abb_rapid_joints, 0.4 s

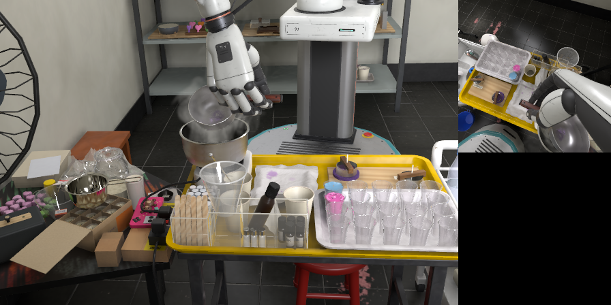R joints 10 59 55 -6 84 -40, 713 -20 255, -61 24 -75, 79 17 -59, 13, tips 21 50 176, 29 84 178, 5 84 177, -18 83 172, -39 82 155. Torso joints 418. Base. Camera 1780 273 661, -84 -31 -44, -32 95 -5
MoveAbsJ [10.1,59.4,54.8,-6.3,83.8,-40.0], vmax, fine, tool0;
g_MoveTo 12.7;
Set_thumb [21.2,50.0,176.0];
Set_index [29.4,84.2,177.9];
Set_middle [5.3,83.7,176.7];
Set_ring [-17.5,82.5,172.2];
Set_little [-38.6,81.7,154.9];
Set_torso [418.5];
Set_base [0.0,0.0,0.0];

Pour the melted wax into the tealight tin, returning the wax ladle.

MoveAbsJ [11.8,54.1,73.4,12.4,57.0,-43.9], vmax, fine, tool0;
g_MoveTo 0.0;
Set_thumb [24.8,83.0,163.0];
Set_index [28.6,65.4,171.0];
Set_middle [6.5,73.0,172.0];
Set_ring [-17.4,78.6,170.8];
Set_little [-38.6,81.6,154.9];
Set_base [0.0,-0.1,0.0];
